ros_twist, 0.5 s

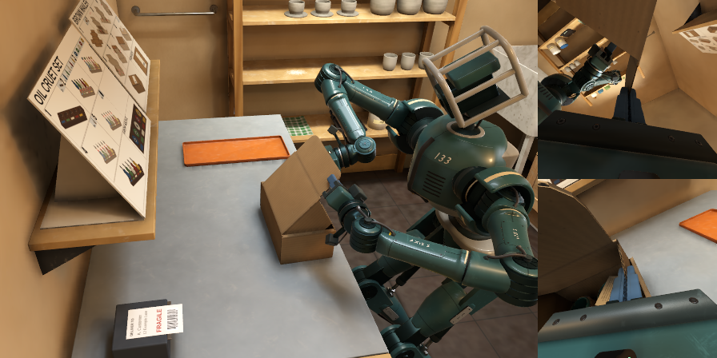R 481 -101 990, 95 -11 -29, -15 -98 -14, 3. L 449 110 1086, -1 -100 0, 73 0 68, 2. Base. Camera 834 1012 1728, -20 -81 -55, -98 22 3

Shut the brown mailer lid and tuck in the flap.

right_twist: {linear: {x: -0.005, y: -0.001, z: 0.004}, angular: {x: -0.01, y: 0.03, z: -0.01}}
right_gripper: {position: 0.019}
left_twist: {linear: {x: 0.000, y: 0.000, z: 0.000}, angular: {x: 0.00, y: 0.00, z: 0.00}}
left_gripper: {position: 0.000}
cmd_vel: {linear: {x: 0.000, y: 0.000}, angular: {z: 0.000}}
